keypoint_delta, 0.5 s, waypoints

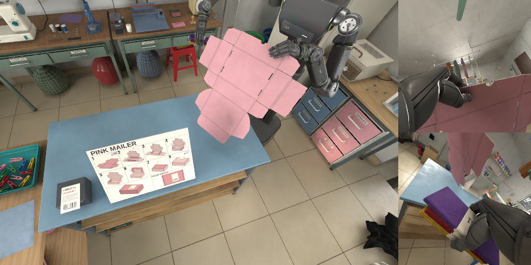R 59 716 1160, -2 99 -13, -18 -13 -97, 51, tips 13 4 104, 18 68 106, 4 68 105, -10 68 102, -23 70 92. L 348 486 751, -91 42 6, 41 82 39, 0, tips 13 -32 104, 17 -41 105, 2 -39 105, -10 -38 102, -23 -40 91. Base. Camera 1777, 5 84 54, 100 -6 0

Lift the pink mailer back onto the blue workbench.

R500500500498497486503501515t500518499i500490499m500496499r500497500 L500500500500499501500499501t501466480i497527482m503509494r501503498l500500500 B516515471
